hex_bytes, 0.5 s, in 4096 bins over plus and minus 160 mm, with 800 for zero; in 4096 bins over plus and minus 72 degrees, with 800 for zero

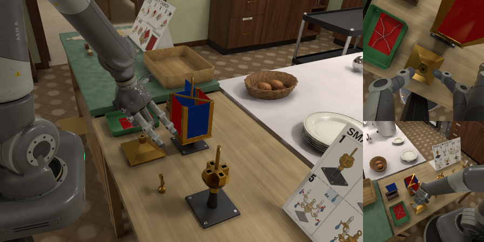R -123 577 821, 16 97 19, 76 0 -65, 40, tips 0 -32 176, 30 125 157, 0 31 178, -30 124 158. Camera 1456, 1 56 83, 100 -2 0

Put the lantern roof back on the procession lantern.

79B8069B7800800800B2E8007F3801800800800800800800800800800
